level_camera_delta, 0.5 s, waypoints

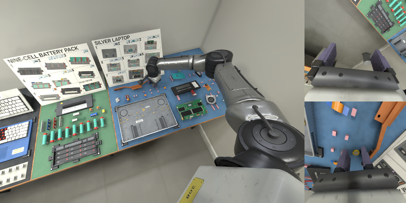R 5 666 498, 0 100 -1, -76 0 65, 31. L -531 278 -129, 0 100 0, 67 0 74, 94. Base. Head -48 62. Camera 695, 0 88 47, 100 0 0

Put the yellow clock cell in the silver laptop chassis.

R500516500500500500500 L500500500 E500500
